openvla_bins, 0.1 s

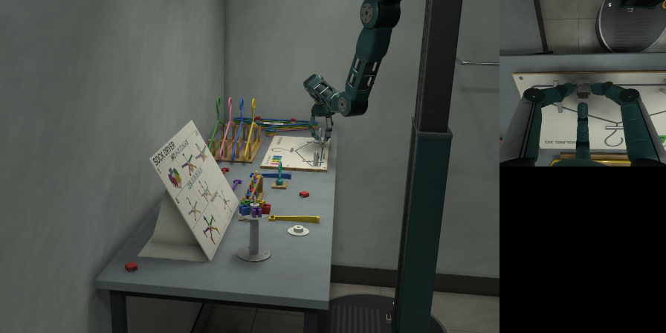R 307 -125 2487, 4 95 32, -64 26 -72, 32, tips 0 -25 152, 21 12 152, -21 12 153. Base. Camera 1528, 1 -95 -30

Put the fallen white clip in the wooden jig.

128 120 125 134 127 130 56 128 128 128 128 128 128 128 128 128 128 128 128
